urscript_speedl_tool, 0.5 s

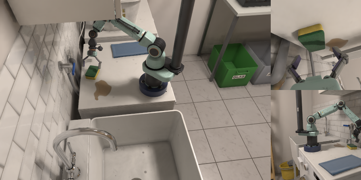R -275 857 917, -12 82 -56, 98 0 -20, 92. Camera 1215, 0 76 65, 100 0 0

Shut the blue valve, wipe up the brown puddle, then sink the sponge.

speedl(in_tool([0.025, 0.001, 0.029, 0.01, 0.00, 0.01]), a=5)
rq_move(0)
